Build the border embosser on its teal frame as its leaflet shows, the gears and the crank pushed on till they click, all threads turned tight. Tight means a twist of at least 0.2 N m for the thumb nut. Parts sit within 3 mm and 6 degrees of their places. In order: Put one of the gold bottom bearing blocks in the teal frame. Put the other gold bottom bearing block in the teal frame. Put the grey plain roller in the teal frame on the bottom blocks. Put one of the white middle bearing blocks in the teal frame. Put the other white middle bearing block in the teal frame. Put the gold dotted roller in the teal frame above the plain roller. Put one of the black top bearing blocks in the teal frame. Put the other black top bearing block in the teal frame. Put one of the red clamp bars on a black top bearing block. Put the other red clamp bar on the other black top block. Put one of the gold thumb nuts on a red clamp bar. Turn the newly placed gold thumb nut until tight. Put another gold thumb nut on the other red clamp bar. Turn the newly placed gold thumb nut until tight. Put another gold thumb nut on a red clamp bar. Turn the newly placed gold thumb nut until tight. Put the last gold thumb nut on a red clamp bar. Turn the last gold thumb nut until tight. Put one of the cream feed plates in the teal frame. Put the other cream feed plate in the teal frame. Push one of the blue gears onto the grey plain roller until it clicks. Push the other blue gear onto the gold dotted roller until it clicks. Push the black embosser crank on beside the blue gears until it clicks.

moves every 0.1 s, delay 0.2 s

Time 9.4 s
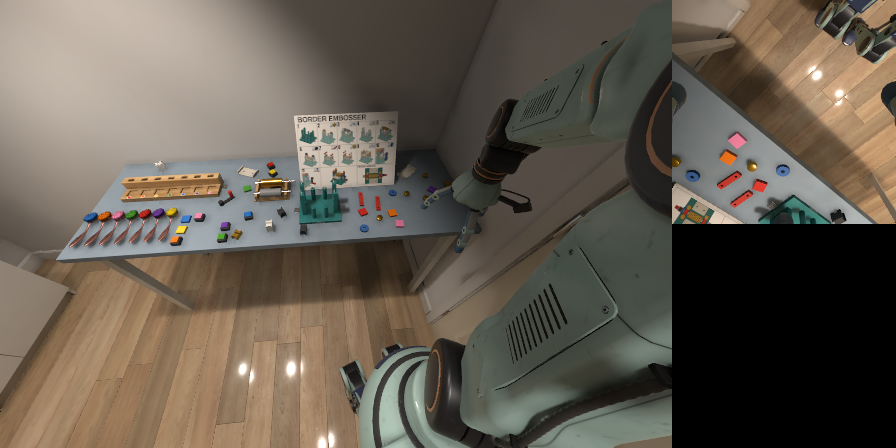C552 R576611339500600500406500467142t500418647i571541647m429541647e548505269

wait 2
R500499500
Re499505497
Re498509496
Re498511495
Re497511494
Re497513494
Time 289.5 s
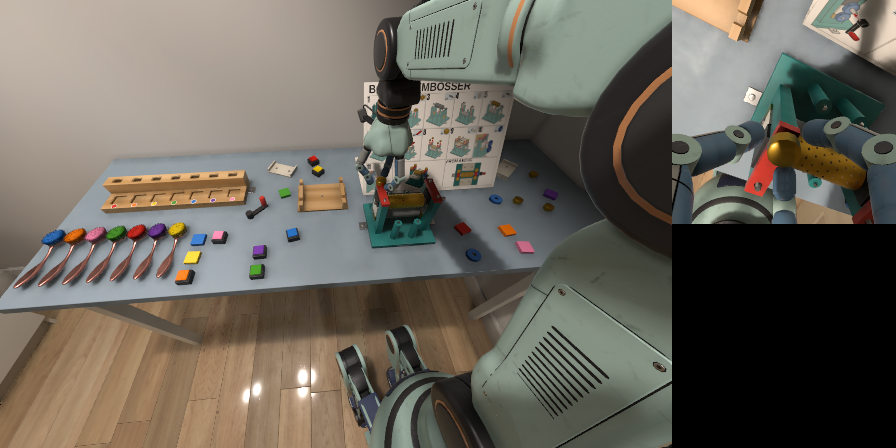C552 R527589353502600501597498525033t500476646i521512647m479512647e544507270

Rt500505500m504497500
Rt500505500i495498500m505497500
Rt500505500i496498500m502499500
Rt500499500i495498500m500500499
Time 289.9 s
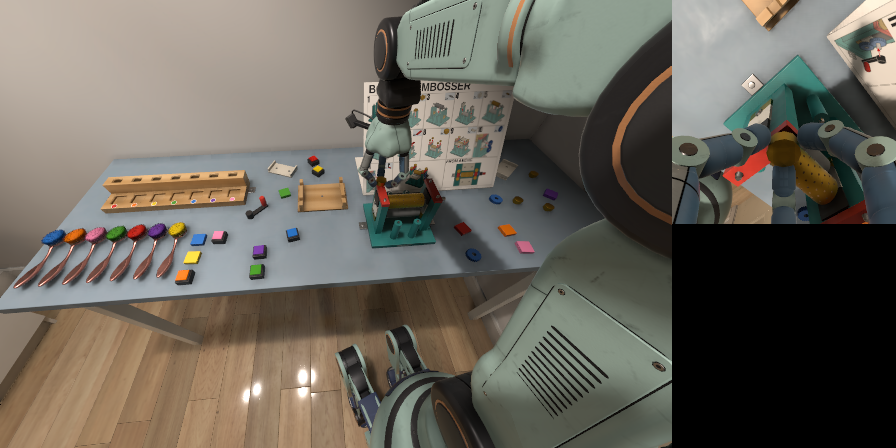C552 R527589353502600500592498538022t500481647i516509647m483510647e544507270

Rt500511494i486492492m515491491
Rt500520489i476486483m527485483
R500500500500501500500t500523487i474485480m529483481
R500500500500506500500i475485482m527484482
R500500500501511500500t500521488i475486482
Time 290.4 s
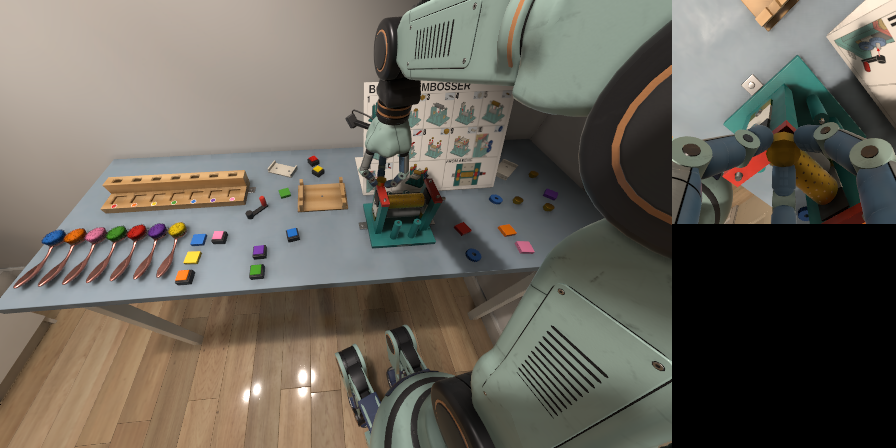C552 R527589354502600500593498538019t500483646i514508646m484509646e544507270

R500500500501512500500t500522487i473485480m528483480
R500500500500512500500t500525485i469484476m530480477
R500499500500511500500t500528483i466483472m532477473
R500499500500510500500t500529481i464483470m532476471
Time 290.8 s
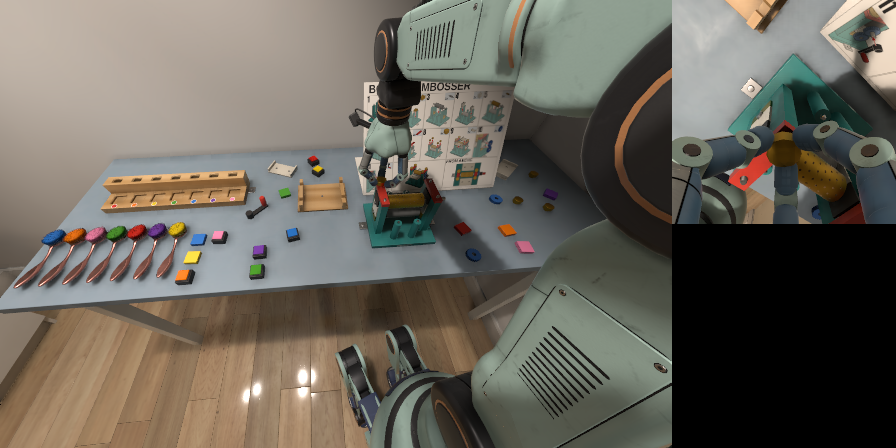C552 R527589353502600501597498524018t500483646i515507646m486511646e544507270

R500499501501509500500
R500499501501509500500i463485470m531475472
R500499501500509500500
R500499501500508500500
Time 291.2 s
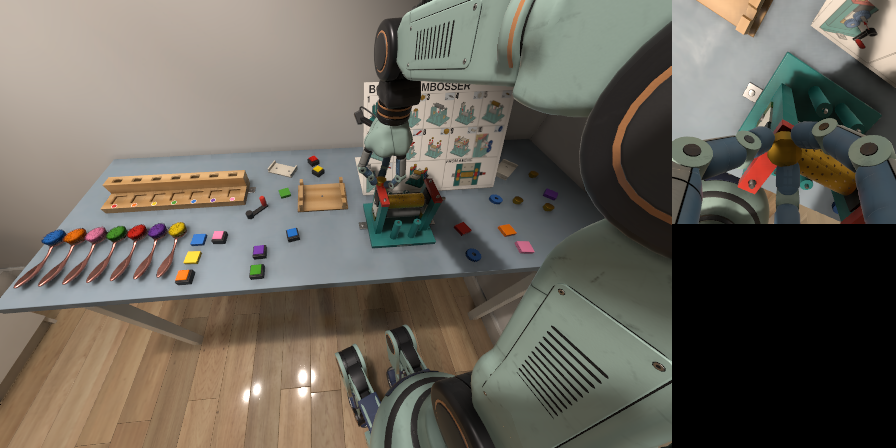C552 R527589353502600501600498508018t500484645i516505646m487512645e544507270

R500499501501507500500t500528482i461487470m529473472
R500499501501507500500
R500499501500507500500i461488470m528471472
R500499501500507500500
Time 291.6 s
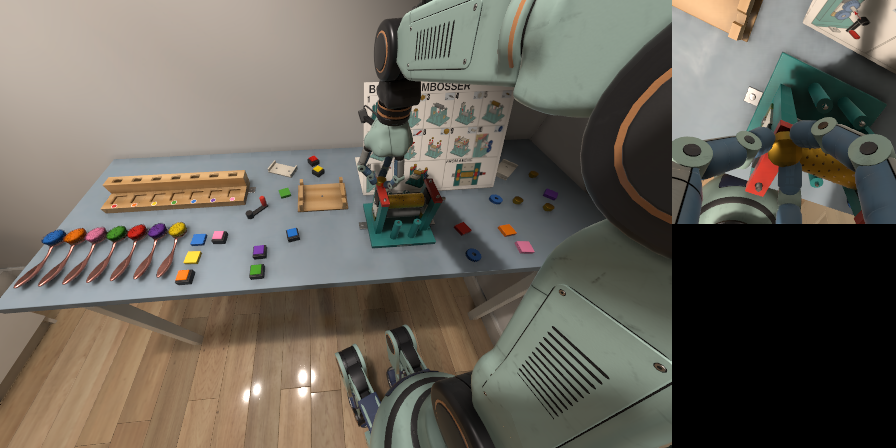C552 R527589353502600501600498498018t500484645i517504646m488512645e544507270

R500499501500508500500i460489470m528470472
R500499501500508500500
R500499501501507500500
R500499501501506500500t501528482i460490469m528469471
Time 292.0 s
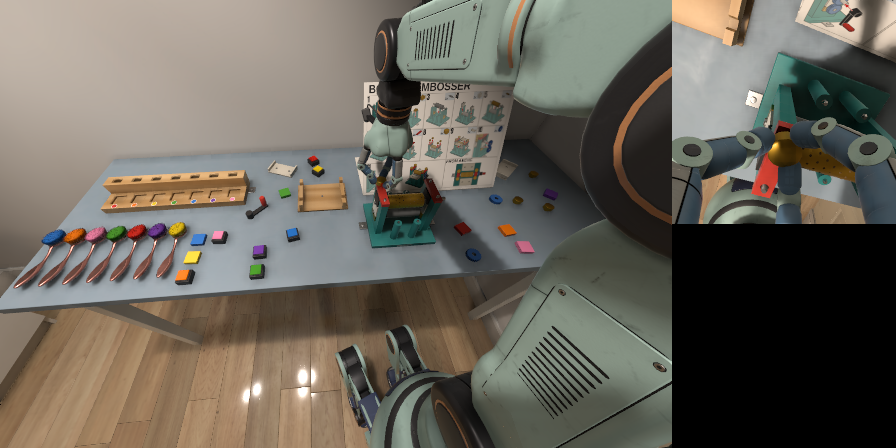C552 R527589353502600500599498488018t500484645i516504646m488512645e544507270

R500499501500506500500
R500499501500506500500t501528482i460491470m527468471
hold
R500499500500502500500
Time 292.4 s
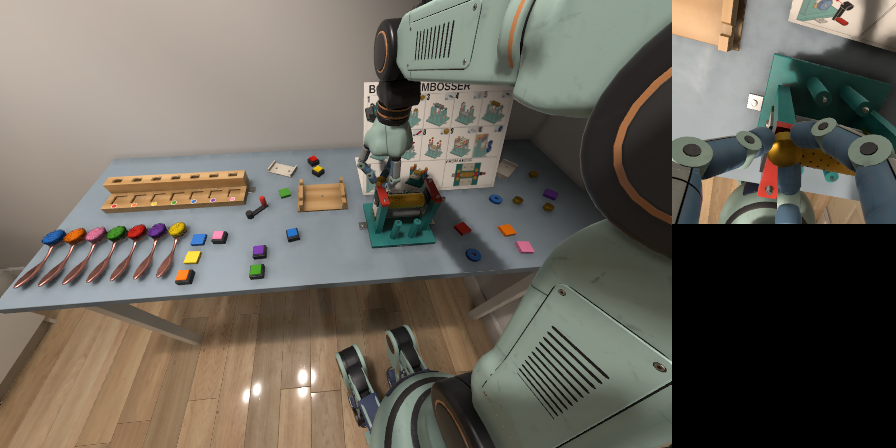C552 R527589353502600500598498479018t500484645i516505646m487512645e544507270

Rt501528482i459492470m527467471
hold
hold
hold
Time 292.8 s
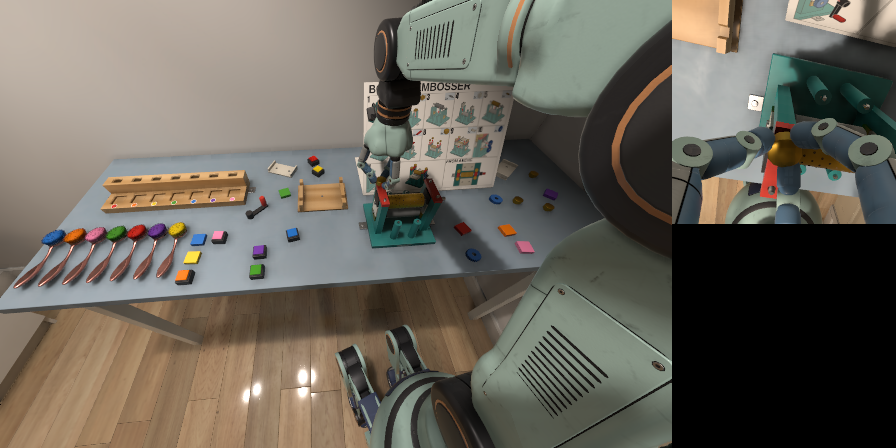C552 R527589353502600500597498478018t500484645i516505646m487512646e544507270

Rt501528482i459493470m526466471
R500498500t501528482m526466470
Rt501528482
Rt501528482i459493470
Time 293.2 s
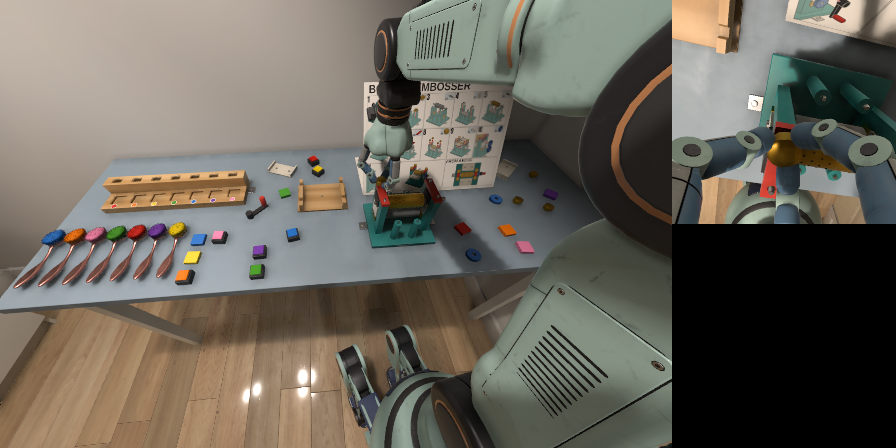C552 R527589353502600500597498478018t500484645i515506646m486511646e544507270

Rt501528482
Rt502528482i459494470m526466470
Rt501515493i477492487m519483487
Rt500499500i500499500m501500500
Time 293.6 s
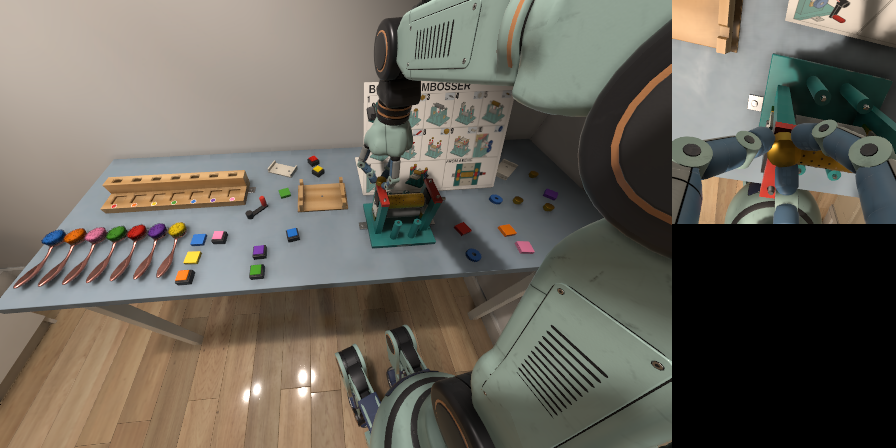C552 R527589353502600500597498478018t500484645i515506646m486510646e544507270

Rt500498500i502501500m499501500
Rt500496500i503503500m496501500
Rt500491500i508507500m491503500
Rt500489501i509509500m489503500
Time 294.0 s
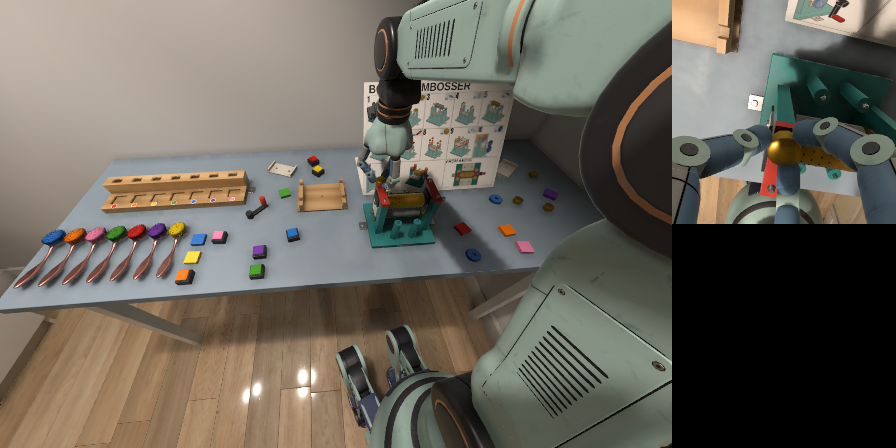C552 R527589353502600500597498477024t500481646i518507646m484513646e544507270

Rt500493500i506506500m492502500
Rt500497500i502503500m497500500
hold
hold
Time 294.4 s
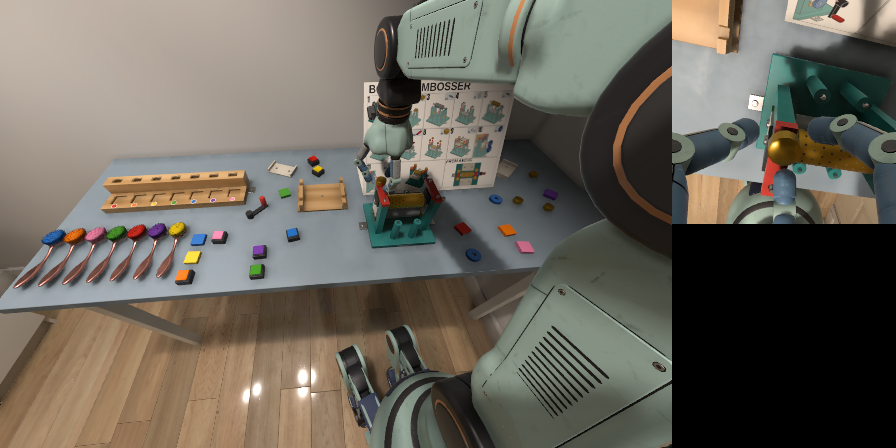C552 R527589353502600500597498477042t500471646i525514646m475515646e544507270

R500495500
R501485500500499500500
R508479501500493500500
R519479502500483500500
R531484504499473500500
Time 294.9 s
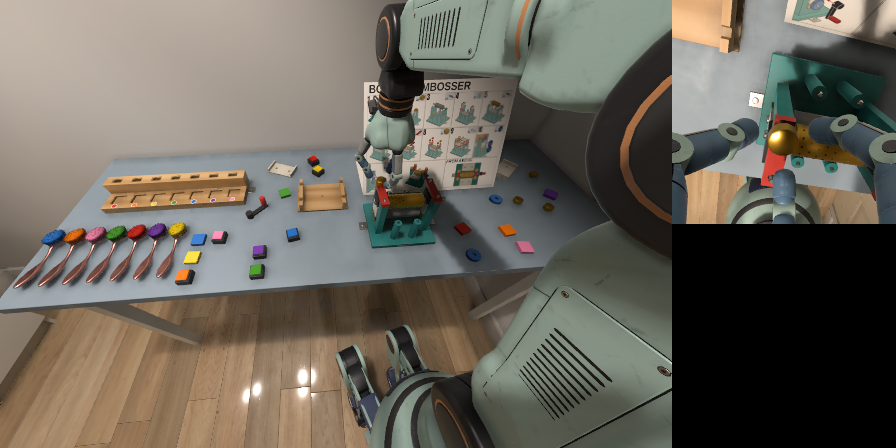C552 R530582354502600500599498485042t500471646i525514646m475514646e545507269

R540492505499465500500
R543497506499461500500
R544499506499460499500
R544500506499460499500
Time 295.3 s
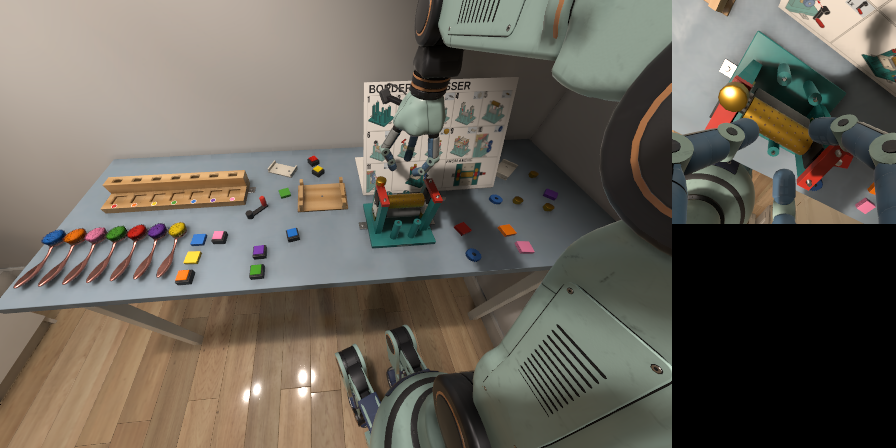C552 R547579356501600500593499537042t500471646i525514646m475514646e545507268

R545501506499459499500
R545500507499459500500
R544500506499460500500
R545501506500459499500
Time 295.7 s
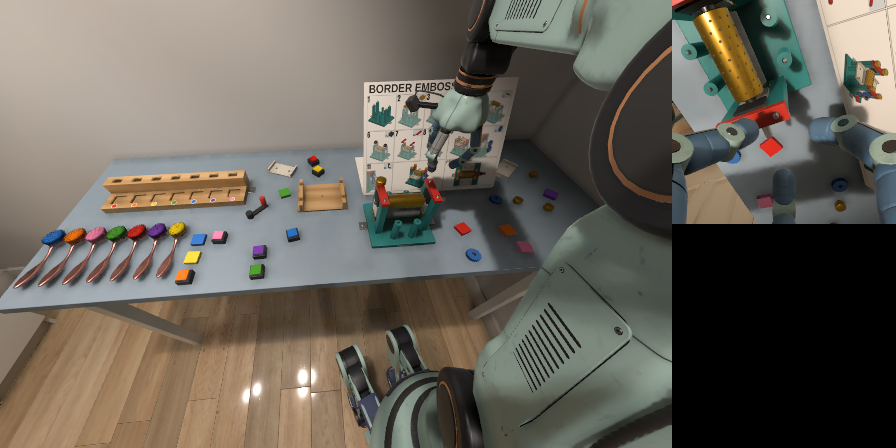C552 R567579359501600500556500583042t500471646i525514646m475514646e547508273

R544500506500459499500
R544500506499459499500
R544500506499459499500
R545500506499459500500
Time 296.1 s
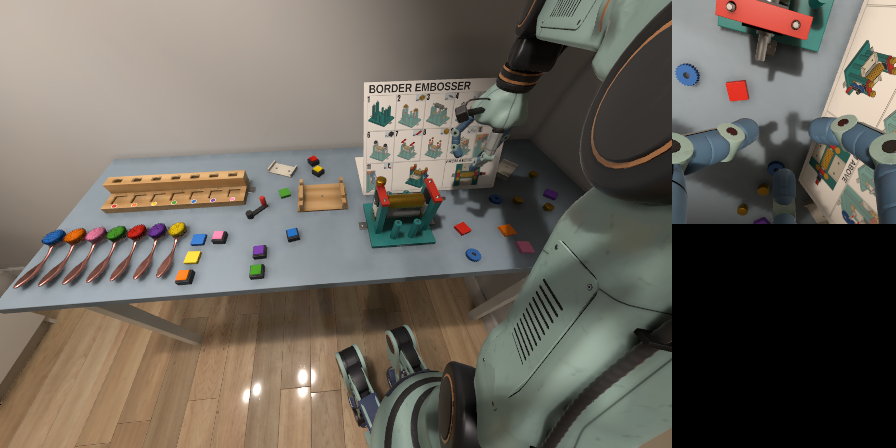C552 R584579361501600500505500600042t500471646i525514646m475514646e552510279

R545500506500459500500
R544501507500460500500
R544500506500460499500
R545500506500460499500
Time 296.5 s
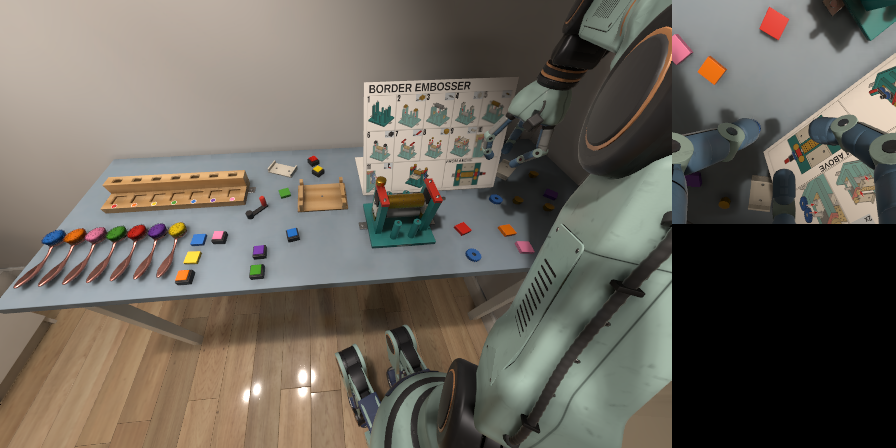C552 R604579364500600500447500585042t500471646i525514646m475514646e560514287

R545500506500459500500
R544502506500460500500
R544504506500460499500
R541514506500463499500
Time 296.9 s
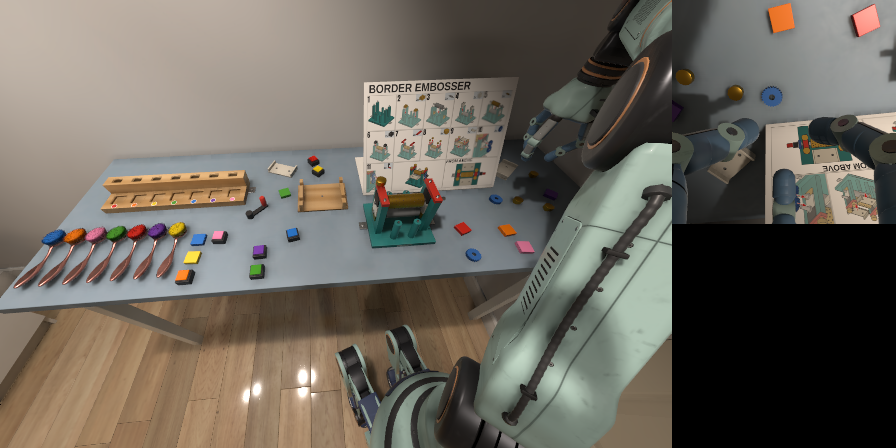C552 R623579366499600500408500539042t500471646i525514646m475514646e572521295

R534531505500470500500
R523543503500479500500
R510548502
R501544501501498499500
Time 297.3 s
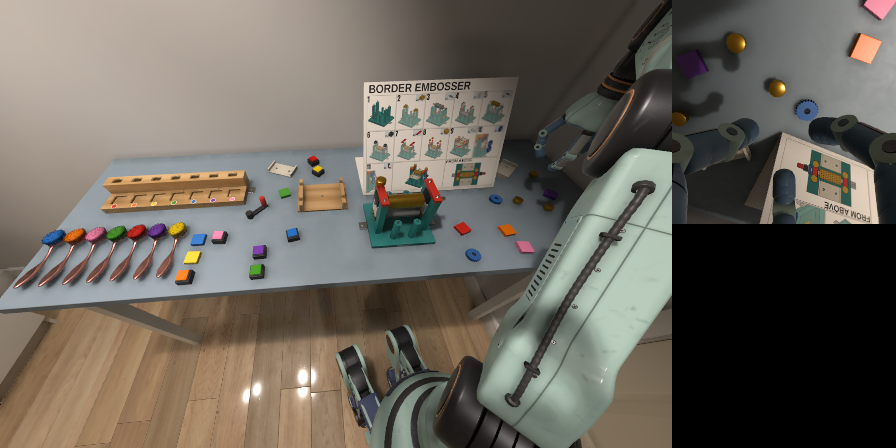C552 R638591368499600500400499494042t500471646i525514646m475514646e582529301

R499535500
R500526500
R500520500
R500513500
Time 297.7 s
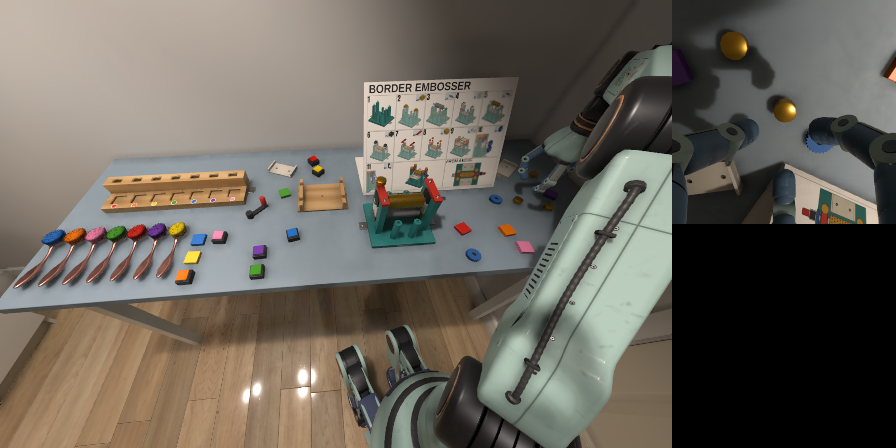C552 R639607368500600500400500492042t500471646i525514646m475514646e583530302

hold
hold
hold
R500509500
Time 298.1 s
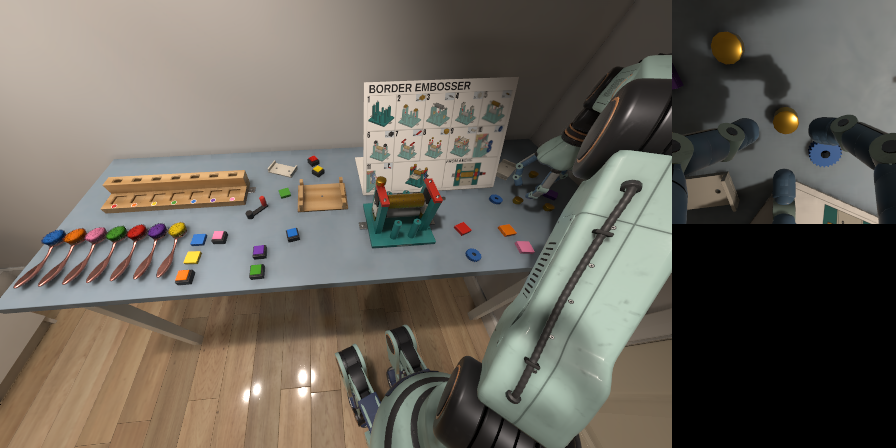C552 R639611368500600500400500492042t500471646i525514646m475514646e583530303

R499518500499500500500
R499520500
R500517500
R500513500
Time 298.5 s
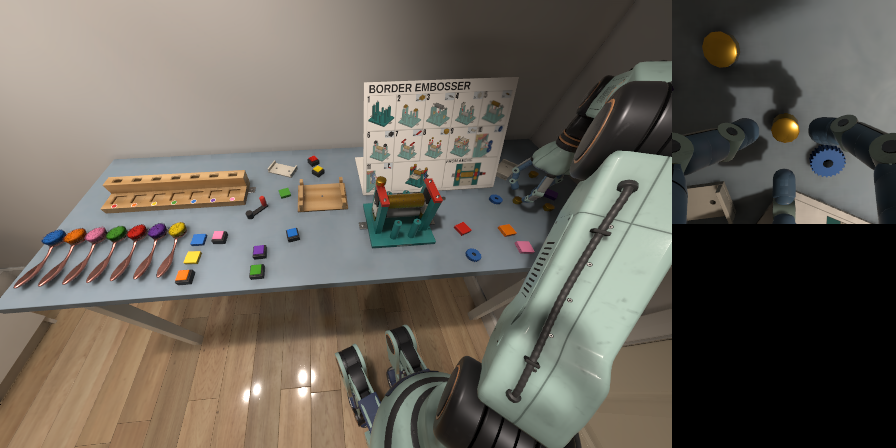C552 R638617368500600499400500492042t500471646i525514646m475514646e583532304

R500510500
R500507500
R500505500
hold
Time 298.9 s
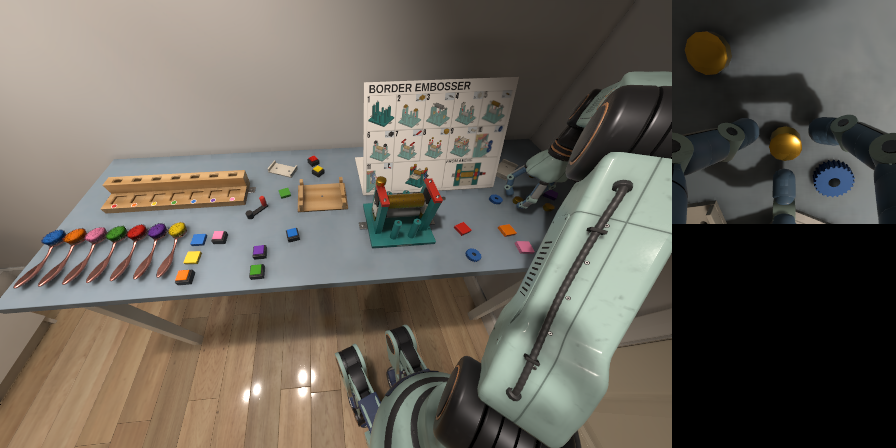C552 R639621368500600499400500492042t500471646i525514646m475514646e584533305

R500501500
Rt500504500i496498500m504498500
hold
Rt500504500i496498500m504498500
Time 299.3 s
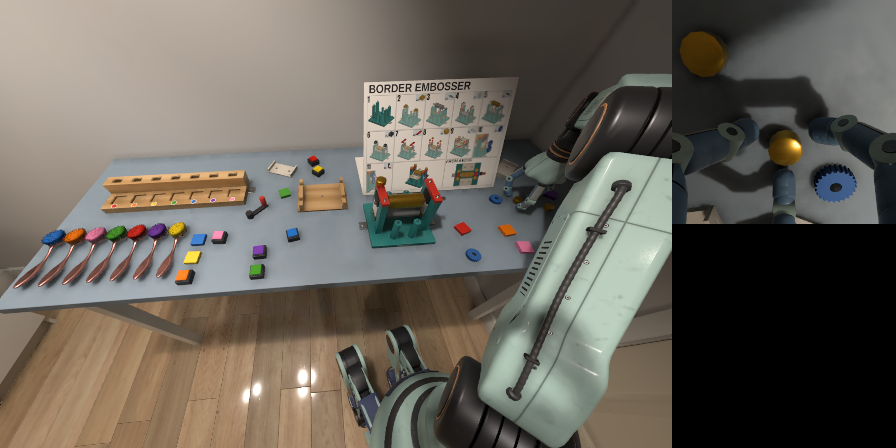C552 R639622368500600499400500492038t500473646i524513647m477514646e584533305

Rt500504500i496498500m504497500
Rt500504500i496498500m504497500
Rt500504500i496498500m504497500
Rt500504500i496498500m504498500
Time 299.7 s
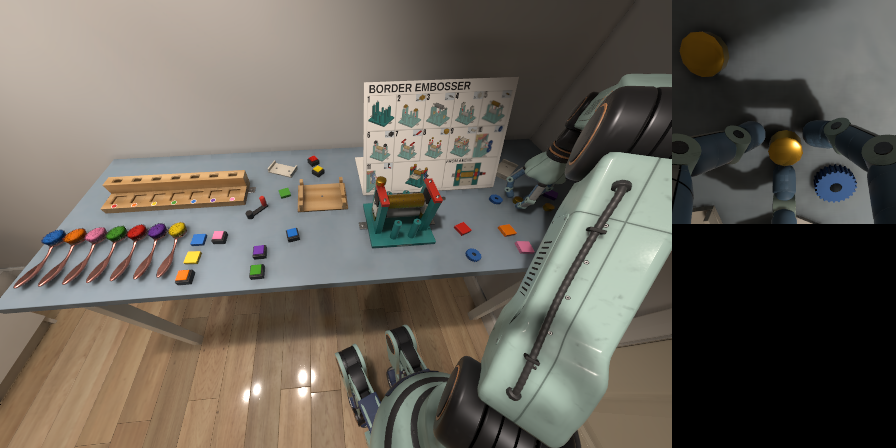C552 R639622368500600499400500492029t500477646i520511647m481511647e584533305

Rt500504500i496498500m504498500
Rt500504500i496498500m501500500
Rt500504501i500500499
Rt500502499i495497498m505497498
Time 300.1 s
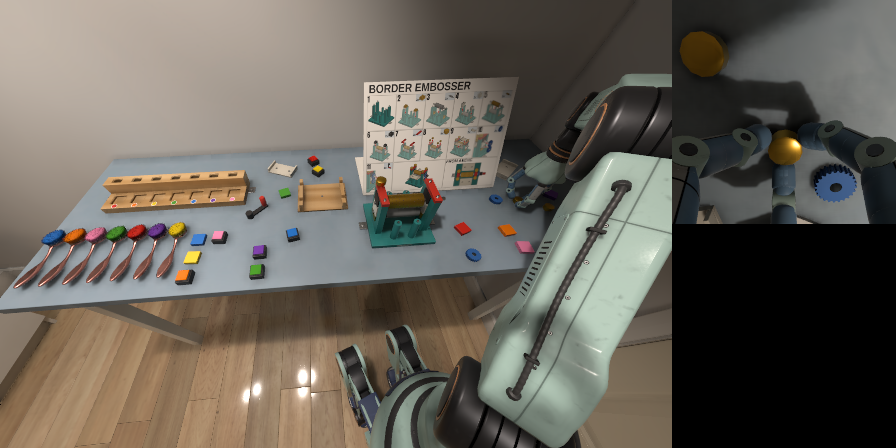C552 R639622368500600499400500492022t500482647i517510647m483510647e584533305

Rt500506496i489494494m512493494
Rt500511494i483490491m518490491
Rt500512494i483491490m517491490
Ri483491491
R500498500m516492491
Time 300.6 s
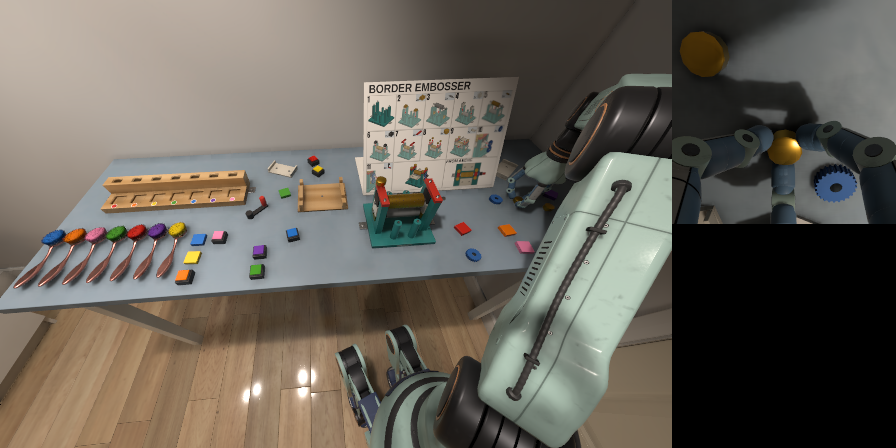C552 R639622368500600499400500492019t500483646i516509646m485508646e584533305

R500496500
R500494500
R500493500
R500491500
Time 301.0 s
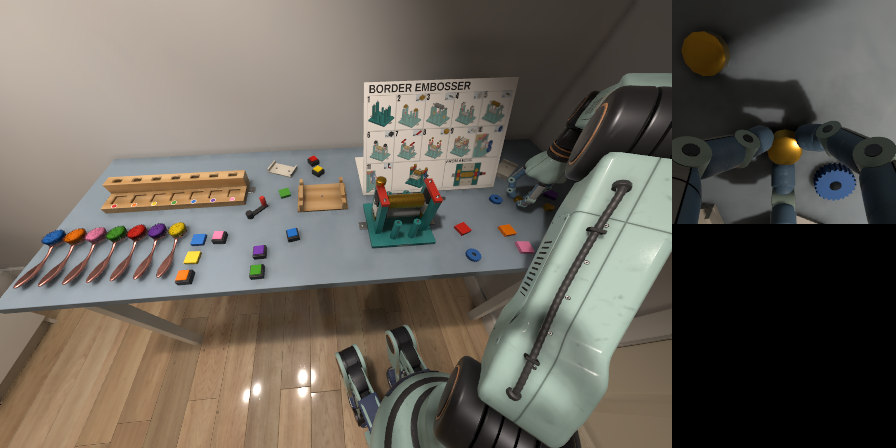C552 R639620368500600500400500492019t500483646i516509646m485508646e584533305

R500490500
R500493500
hold
hold
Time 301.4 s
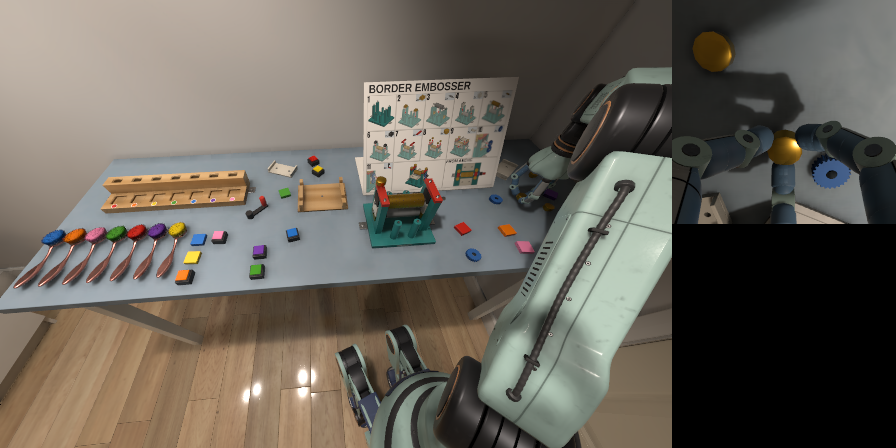C552 R639617368500600500400500492019t500483646i516509646m485508646e583532304

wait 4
R500501500
hold
hold
hold
R500489500
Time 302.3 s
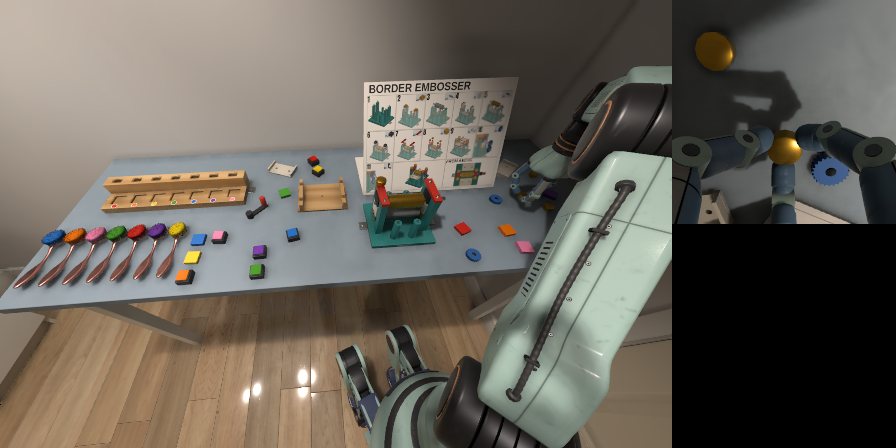C552 R639617368500600499400500492019t500483646i516509646m485508646e583532304

R500479500
R500469499
R500463499
R499455500
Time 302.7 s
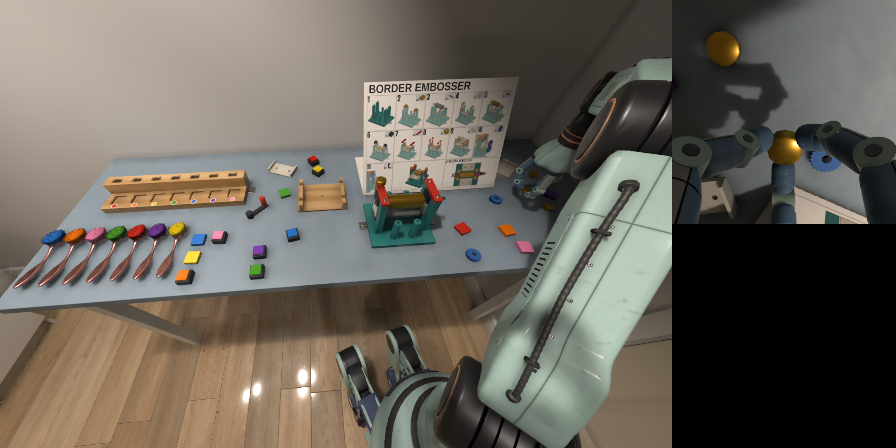C552 R639609368500600500400500492019t500483646i516509646m485508646e583530303

R497449499500499500500
R487451495500495501500
R475459492500490501500
R462475488500485500500
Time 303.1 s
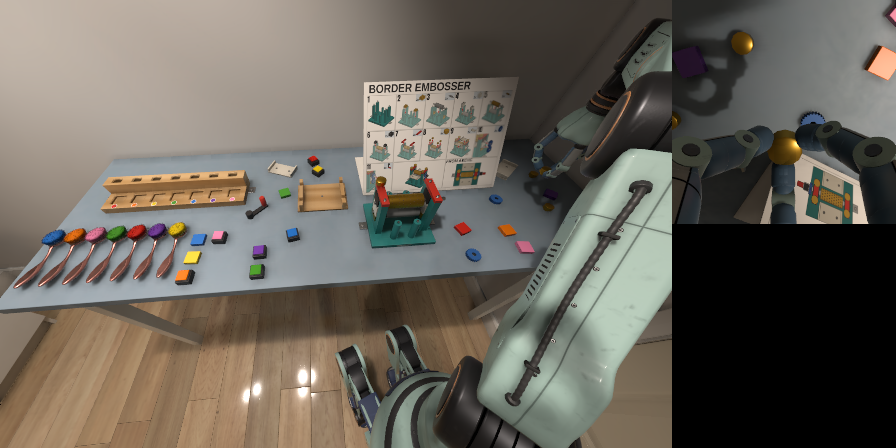C552 R636588367500600500401500489019t500483646i516509646m485508646e580527300

R452490485499482500500
R448497483499481500500
R447499483500480500500
R448499483500480501500
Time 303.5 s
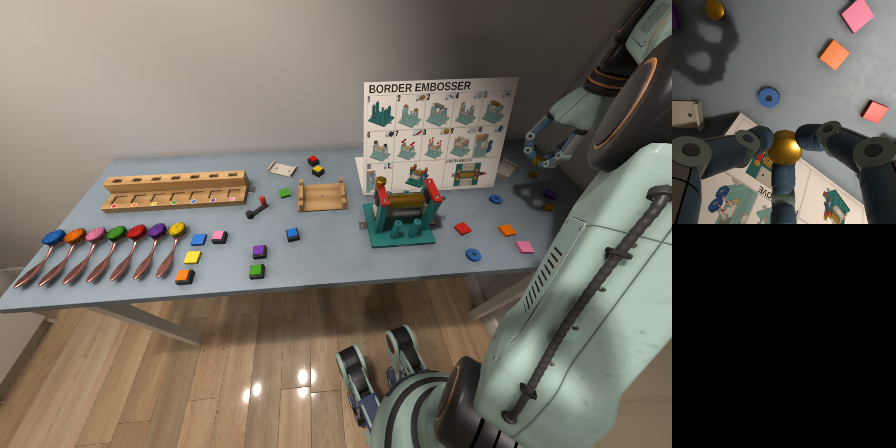C552 R614582360501600500408501461019t500483646i516509646m485508646e566516290

R448499484499480501500
R449500484499481500500
R448500483500480500500t500512494i483492492m516493492
R448500483500480501500
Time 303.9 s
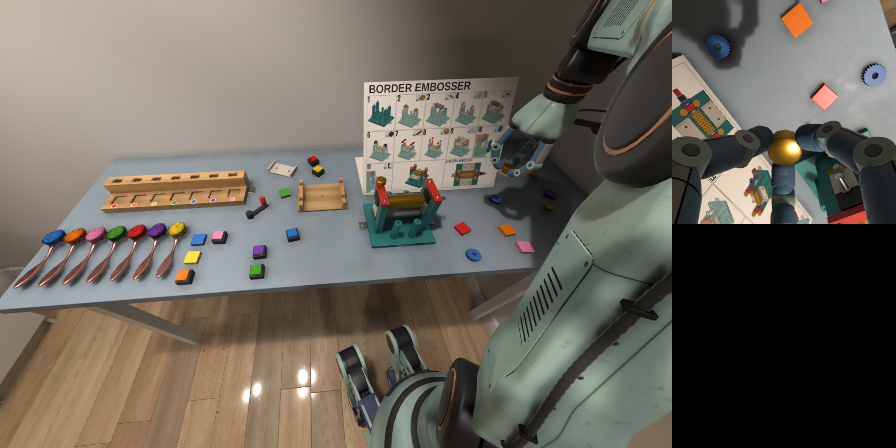C552 R594581354501600500421501438019t500483646i516509646m485508646e553509277

R448500483499480501500
R452500485499482501500
R455501486500483501500
R464504489500486501500
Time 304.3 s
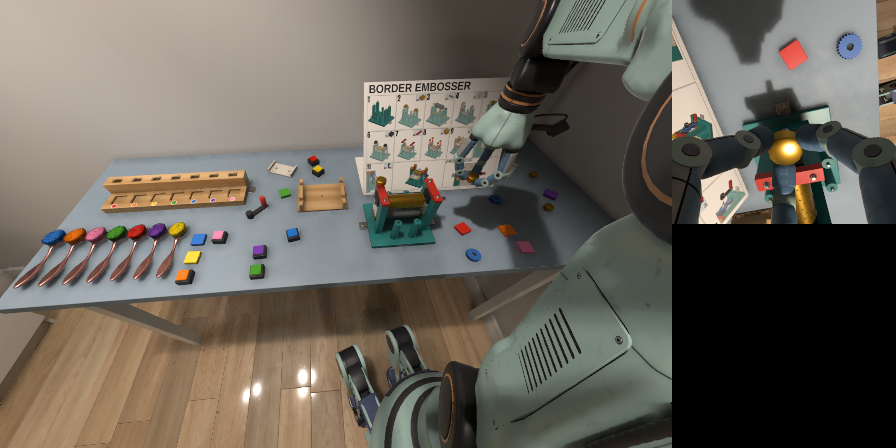C552 R569582346501600500446501416019t500483645i516509647m485509646e545506264

R474507492499490501500
R485510496499495501500
R493511498500498500500
R498507499
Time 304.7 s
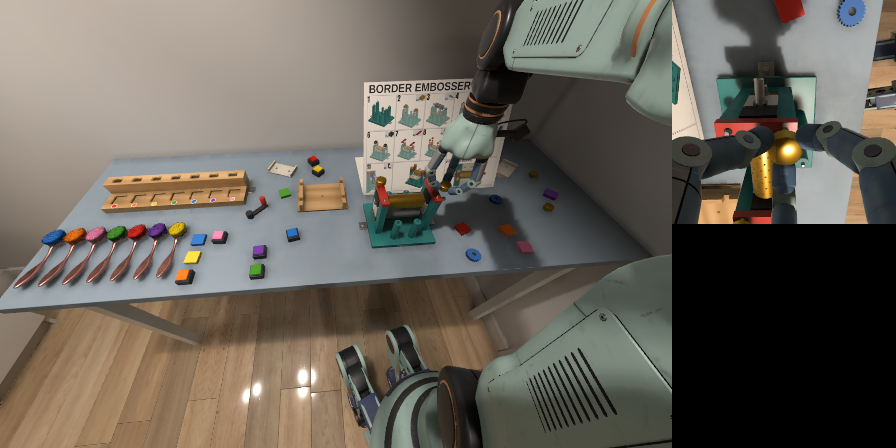C552 R559585343501600499457500410019t500483645i516509647m485509646e545505259

R500502500500500501500
hold
hold
R502501501500500501500
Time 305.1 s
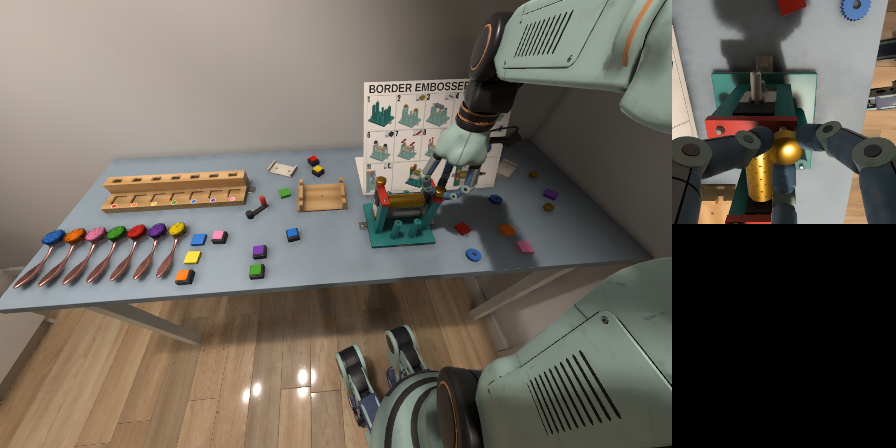C552 R559586343500600499457500410019t500483645i516509647m485509646e545505259

R503503502499500501500
R502502502499500501500
hold
hold
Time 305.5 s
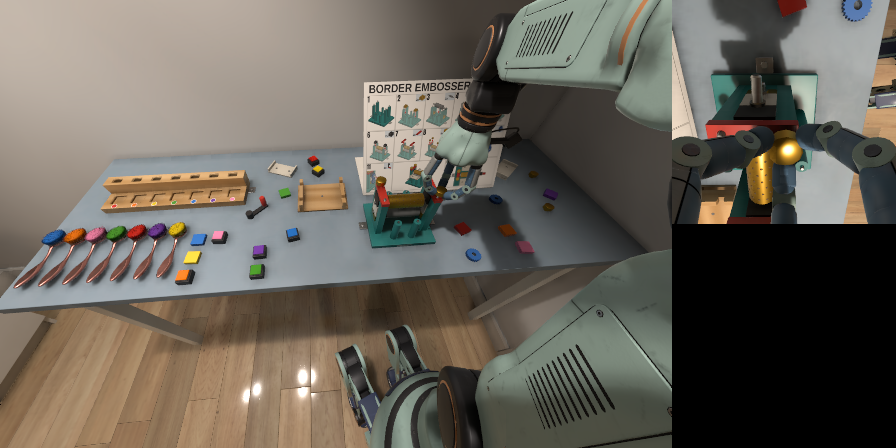C552 R560587343499600498457498410019t500483645i516509647m485509646e545505260

hold
R500501500499500500500
Rt500511495i482492490m516492491
hold
hold
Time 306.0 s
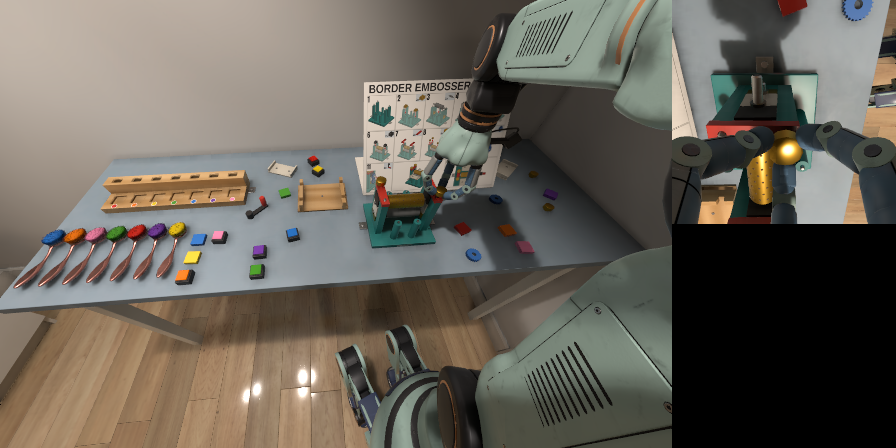C552 R560587343499600498457497410019t500483645i516509647m485509646e545505261

R500501499
R500502499
R500502500
R500502500500500501500
